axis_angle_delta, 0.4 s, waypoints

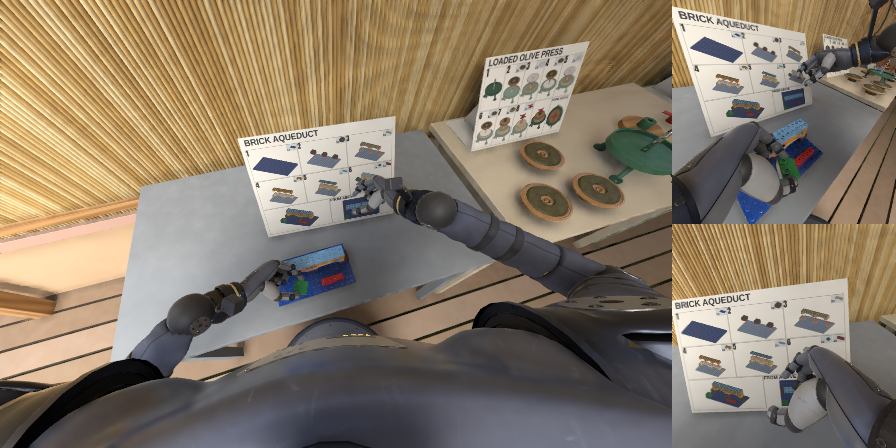R 459 -113 895, 15 67 -73, 98 -20 1, 28, tips 15 17 125, 15 76 126, 6 43 74, -10 40 66, -21 39 60. L 272 63 836, -19 -69 -70, -97 26 0, 15, tips 15 -26 124, 15 -66 125, 7 -45 62, -10 -42 56, -22 -41 51. Base. Head -8 60. Camera 116 -9 1386, 50 -7 -87, -14 -99 0

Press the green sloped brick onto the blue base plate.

right position: 2.0 -1.0 0.7; rotation: 0.20 0.17 -0.97 3.3; gripper: 2.8; thumb: 0.0 0.0 0.0; index: 0.0 0.0 0.0; middle: 0.0 0.0 0.0; ring: 0.0 0.1 -0.1; little: 0.0 0.0 0.0
left position: -0.4 3.8 -1.9; rotation: 0.04 0.00 1.00 17.5; gripper: 0.0; thumb: 0.1 -1.8 -0.5; index: 0.3 1.7 -0.5; middle: 0.0 0.0 0.0; ring: 0.0 0.0 0.0; little: 0.1 0.1 0.0
base: 0.0 0.0 0.0
head: 0.0 -0.1
